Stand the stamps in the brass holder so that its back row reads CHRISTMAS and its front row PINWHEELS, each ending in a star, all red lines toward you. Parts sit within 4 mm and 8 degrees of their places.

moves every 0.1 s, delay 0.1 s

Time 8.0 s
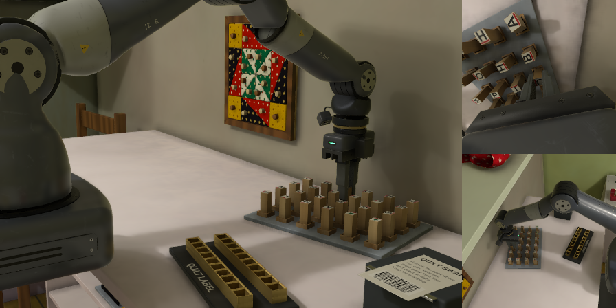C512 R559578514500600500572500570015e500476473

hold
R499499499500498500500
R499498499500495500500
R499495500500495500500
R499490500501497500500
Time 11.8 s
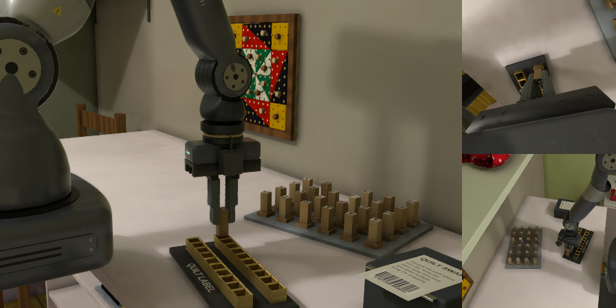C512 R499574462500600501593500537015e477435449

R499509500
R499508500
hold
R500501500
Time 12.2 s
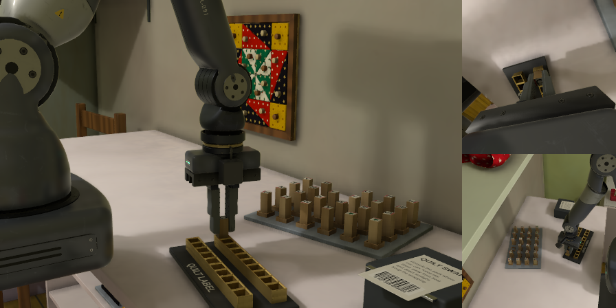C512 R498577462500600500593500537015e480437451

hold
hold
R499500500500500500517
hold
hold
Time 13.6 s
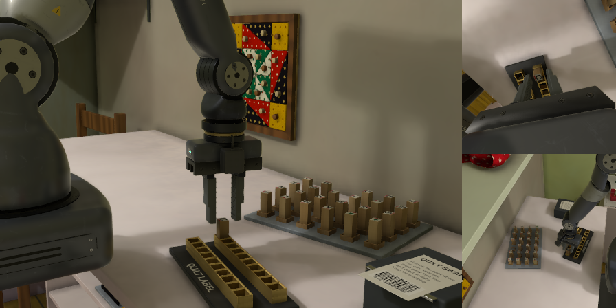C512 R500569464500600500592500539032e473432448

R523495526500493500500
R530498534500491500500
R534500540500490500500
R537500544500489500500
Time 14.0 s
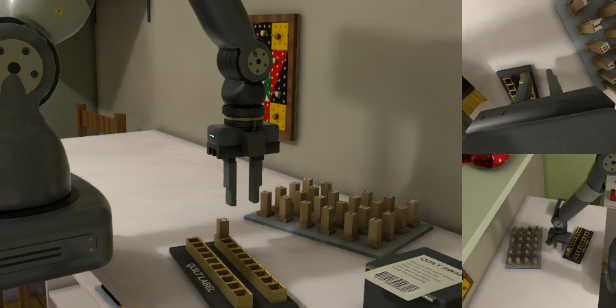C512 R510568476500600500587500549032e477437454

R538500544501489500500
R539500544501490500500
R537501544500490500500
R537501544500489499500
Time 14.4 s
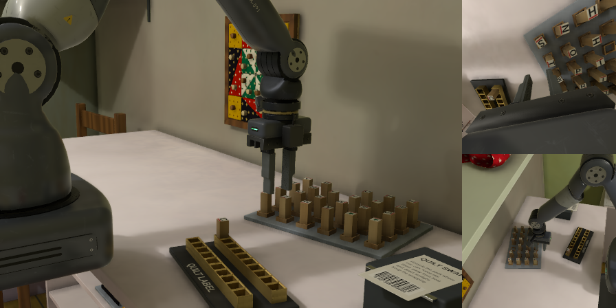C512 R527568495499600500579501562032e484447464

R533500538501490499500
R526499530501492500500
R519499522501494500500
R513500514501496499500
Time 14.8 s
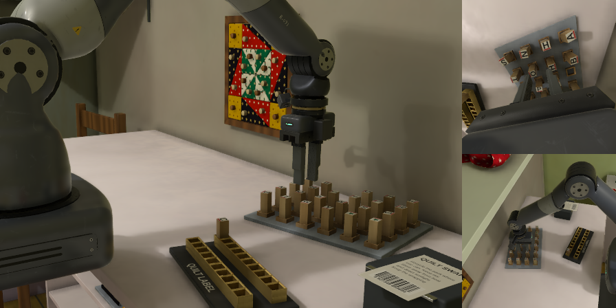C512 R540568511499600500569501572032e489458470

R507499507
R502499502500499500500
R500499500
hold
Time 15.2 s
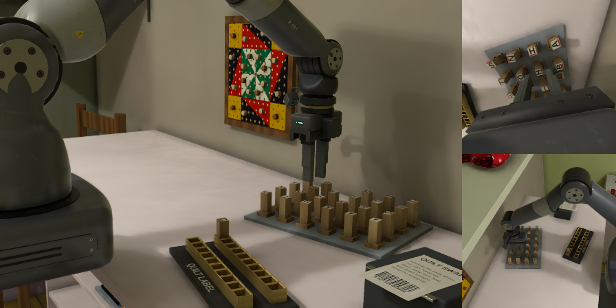C512 R543568514499600500567501574032e490459471

hold
hold
hold
R499498498
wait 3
R500506499
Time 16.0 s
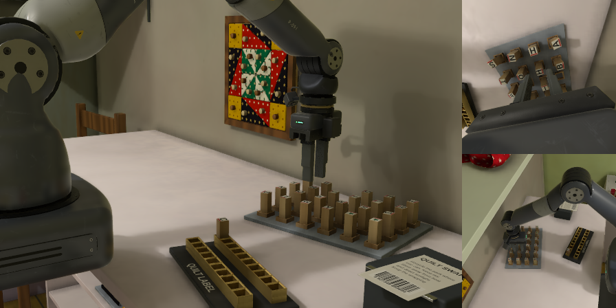C512 R543568513499600500567500574032e490459471

R500513499
R500517499
R499517499
R499514499
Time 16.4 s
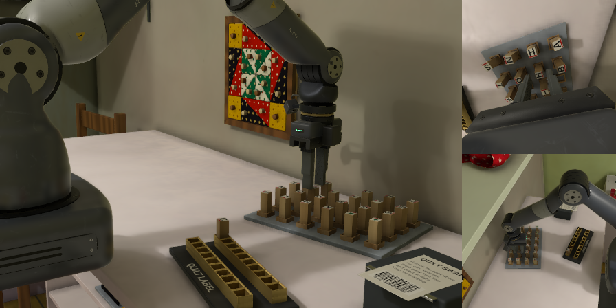C512 R543574514499600500567501574032e492463473

R499509499500500500468
R500504499
hold
hold
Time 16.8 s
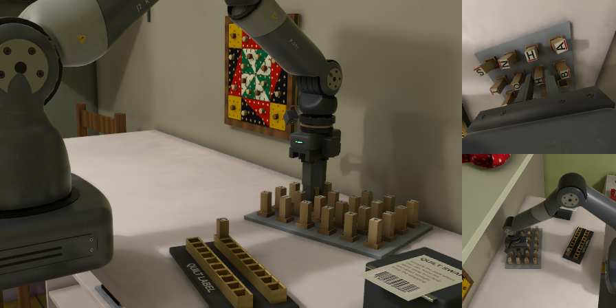C512 R543578514499600500567501574017e493465473

hold
hold
R499498499
R499493499
R499487499
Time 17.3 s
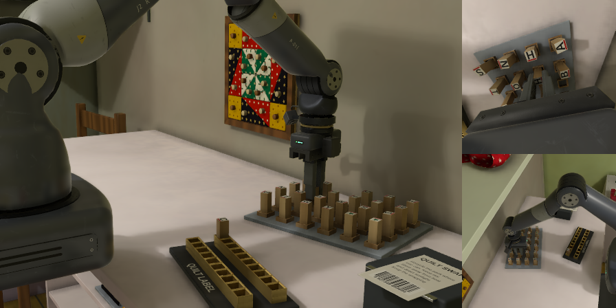C512 R543577514499600500567501574015e492464473

R500478499
R500471499
R498471497500497500500
R496474494500492500500
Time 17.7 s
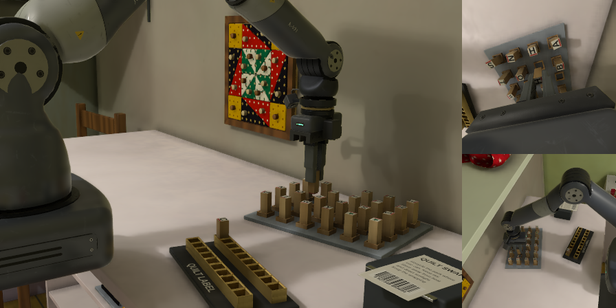C512 R542566513499600500566500575015e489458470

R493482489500485500500
R489490484500478500500
R485496479500471500500
R481498475500466500500
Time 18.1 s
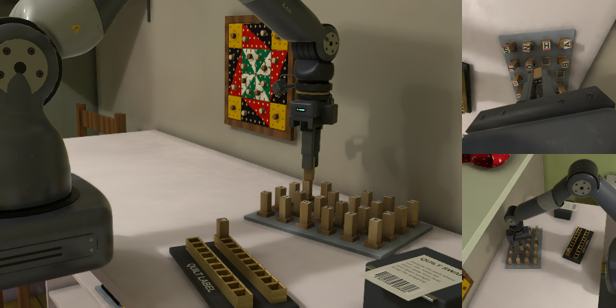C512 R537561506500600500533500594015e486450466

R479500472500465500500
R479500471500464500500
R479499471500463500500
R479499471500463500500
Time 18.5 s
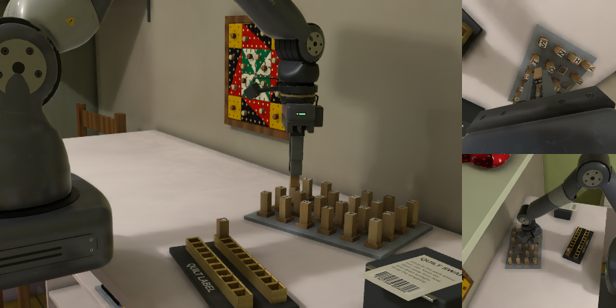C512 R528561494500600500479500598015e481443460

R479499471500463500500
R479499471500463500500
R478499471499463500500
R479499471499464500500
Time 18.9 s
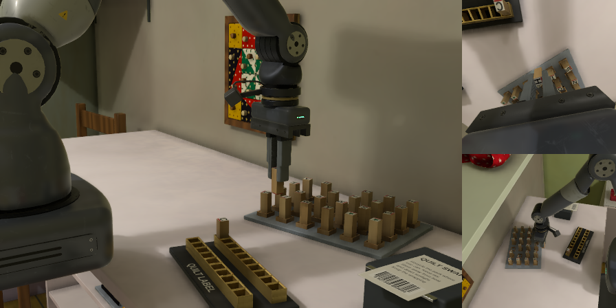C512 R519561482500600500431500573015e477436454

R479500471500464500500
R479500471500463500500
R479501471500462500500
R479503472500463500500
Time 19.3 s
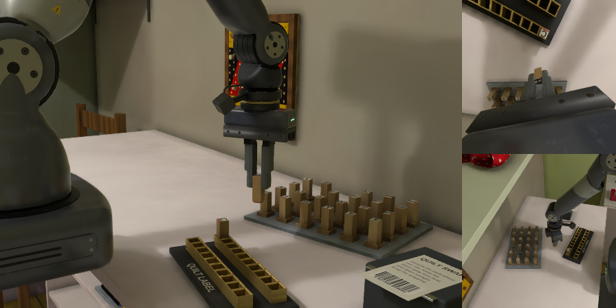C512 R511562471500600500405500532015e472432448

R480504472500464500500
R480503473500464500500
R483503478500468501500
R487503482499474500500
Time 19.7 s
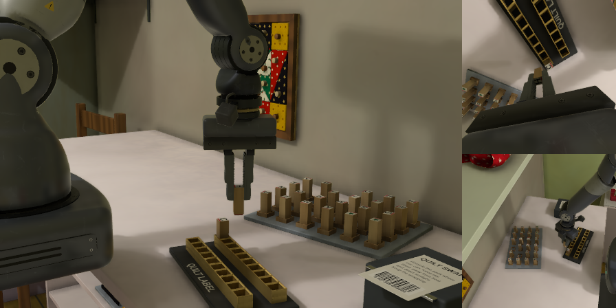C512 R502564459500600501403500477015e470429443

R492503488499482500500
R494501493500489500500
R497500496500495500500
hold
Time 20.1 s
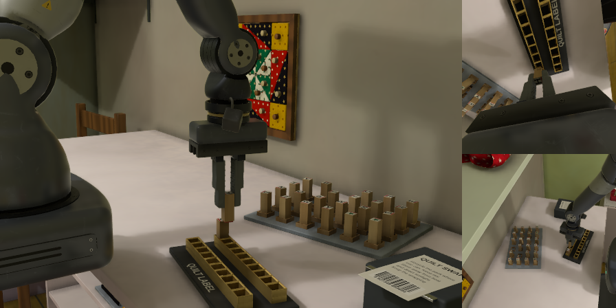C512 R500564456500600500407500463015e470428441

hold
R500500500
hold
hold
R500500500
hold
R500500500
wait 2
R500506500
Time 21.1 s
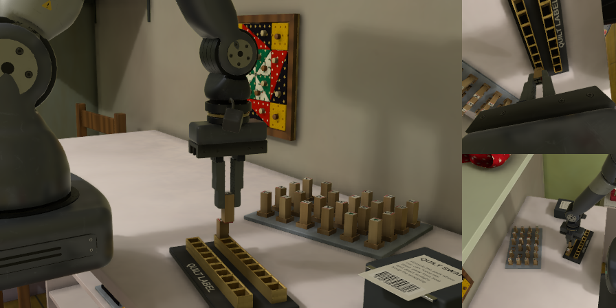C512 R500564456500600500407500463015e470429442

R500513501
R500517501
R500516500
R500513499
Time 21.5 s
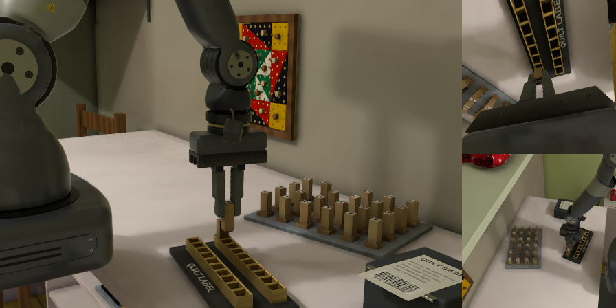C512 R500570457500600500407500463015e476433445

R500510499
R499508500
R499508500
R500508499
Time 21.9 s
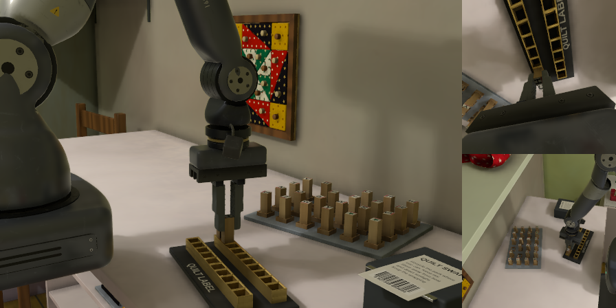C512 R500575457500600500407500463015e479435447

R500508499
hold
hold
R499501500501500500517
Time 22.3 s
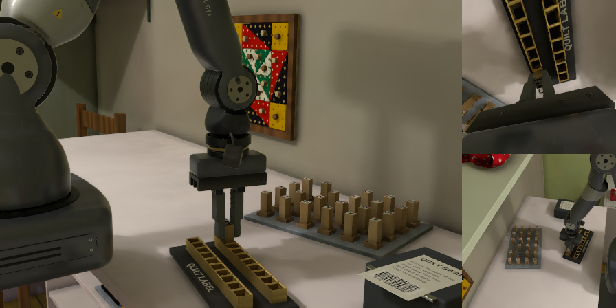C512 R501577457500600500407500463015e481437448

hold
hold
hold
R500498499
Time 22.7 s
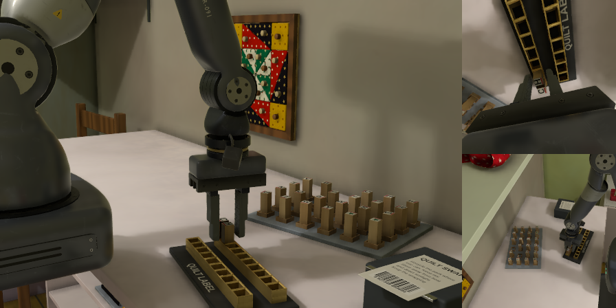C512 R500577457500600501407500463032e481437448

R500493499
R500487500
R503481502500502500500
R508479505500505500500
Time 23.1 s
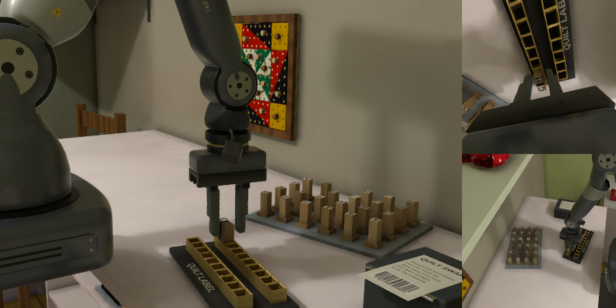C512 R501572457500600501407500464032e477434445

R518484510500511500500
R527491516499518500500
R537497524499525501500
R546500530500529500500
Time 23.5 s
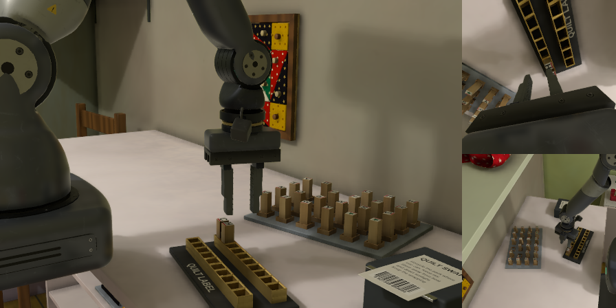C512 R510568463500600500401500484032e477434447

R552501533500531500500
R555500534500533500500
R554500534501533500500
R551501532501531499500
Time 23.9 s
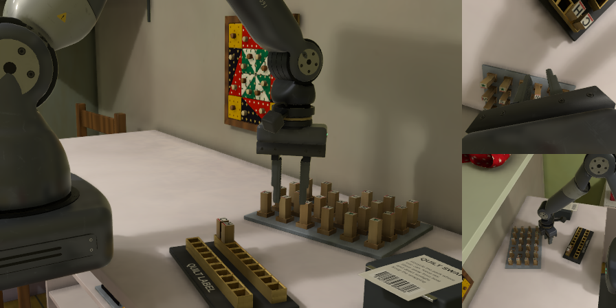C512 R532568477499600500405499530032e488445454

R543500527500527499500
R534500521500523500500
R523499514501516500500
R514499508501510499500
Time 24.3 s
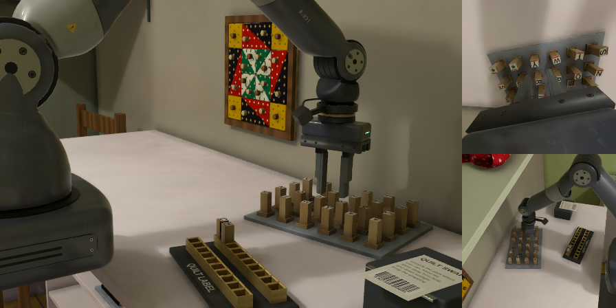C512 R550568489499600500424499565032e495454458

R506499503
hold
R499500500500500500500
hold
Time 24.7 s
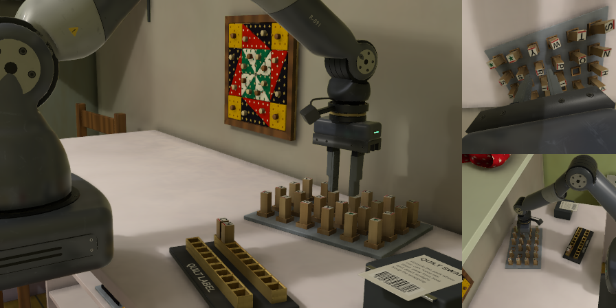C512 R552568490499600500427499568032e495455459

hold
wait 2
R499498498
hold
hold
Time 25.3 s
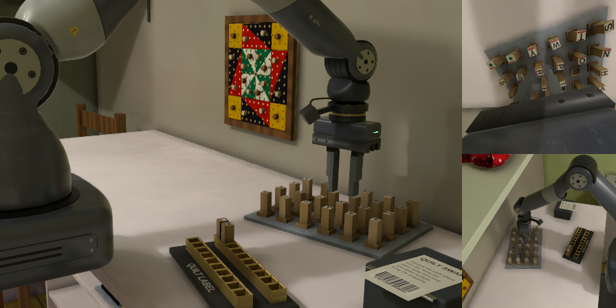C512 R552568489499600500427499568032e495455458

hold
R499506500500501500500
R499513500500502500500
R499517500
R499517499
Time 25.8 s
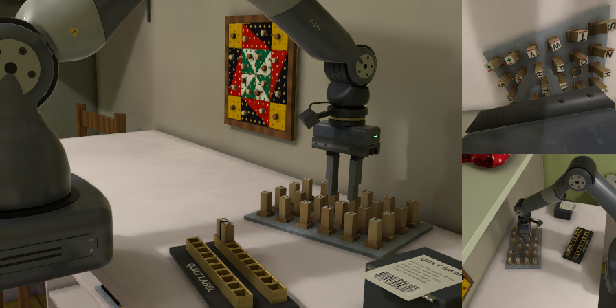C512 R552572490499600500428499569032e497458460

R499513499
R500508499500500499468
R499504499
R499501500500500500500
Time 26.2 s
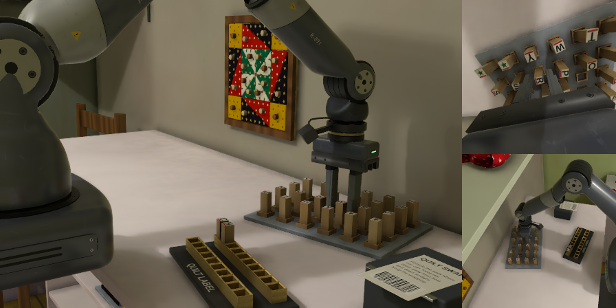C512 R552577490500600500428500569025e498460460

hold
hold
hold
R500498499
R500493499
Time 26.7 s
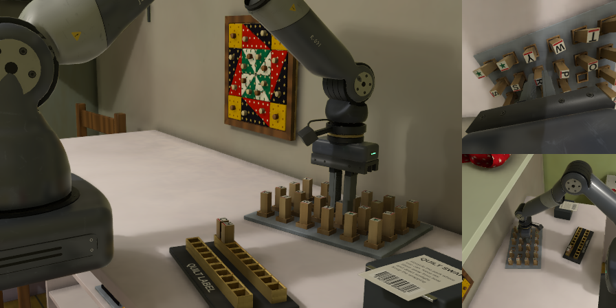C512 R552578490500600500428500569015e498460460

R499487499
R499479499
R499472499
R497470497500504500500
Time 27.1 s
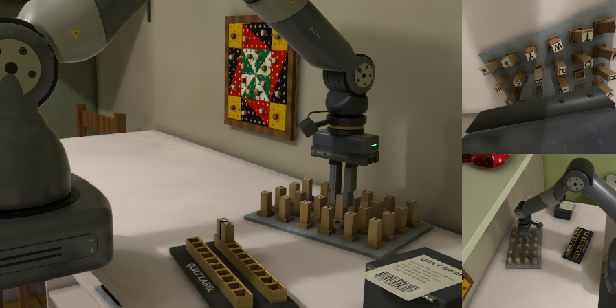C512 R552569490500600500428500569015e496456459

R493474494500508500500
R487483489500516500500
R481491485500524500500
R474496480500531500500
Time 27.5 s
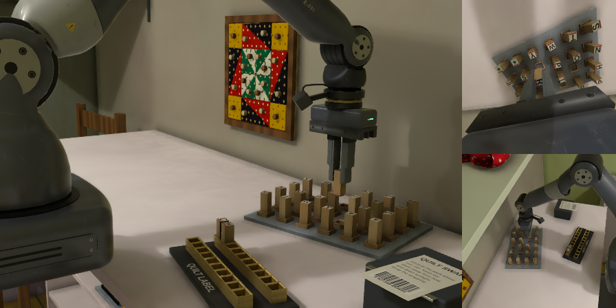C512 R548562487500600500441500581015e490448455

R468498476500536501500
R465499473500538501500
R464500471500539500500
R464500471500539500500
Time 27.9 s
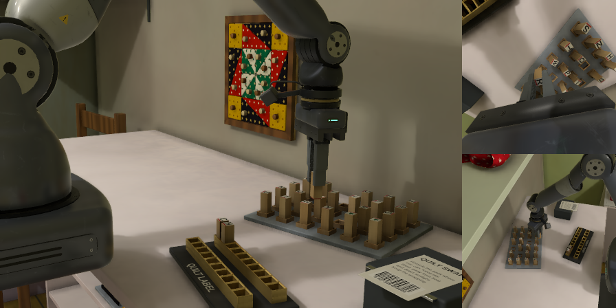C512 R533561475500600501498499600015e483439450

R463500471500540500500
R464501472500539501500
R464503472500539501500
R465503473499539500500
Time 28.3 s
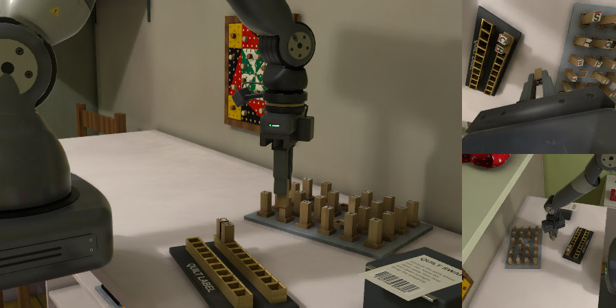C512 R517562463500600501554499584015e476432444

R466503474499539500500
R472503478500534500500
R478504483500528501500
R485503489500519501500
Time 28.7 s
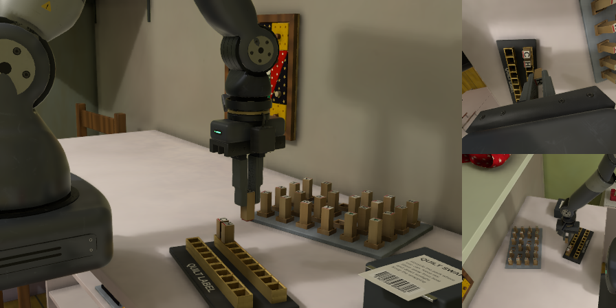C512 R506564454500600501586500551015e471429440

R491501493500512500500
R496500496
hold
R500500500500500500500
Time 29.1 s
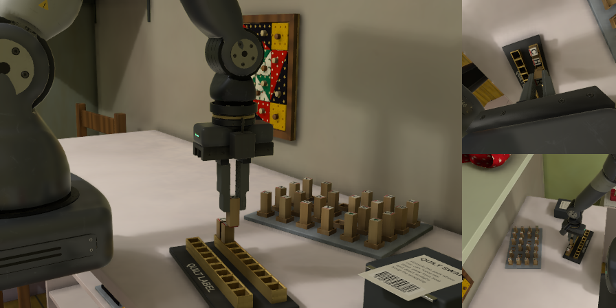C512 R502564452500600501593500537015e471428439

hold
R499501500
R499506499
R500513499
R500517500
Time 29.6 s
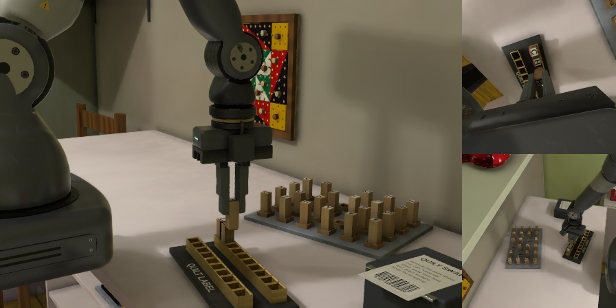C512 R502568452500600500593500537015e474430440

R500516500
R500513500
R500509500
R499508499
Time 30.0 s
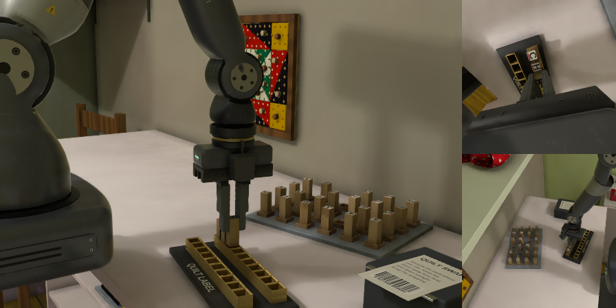C512 R502573452500600500593500537015e479434442

R499508499
R499509499
R499508500
R499505500
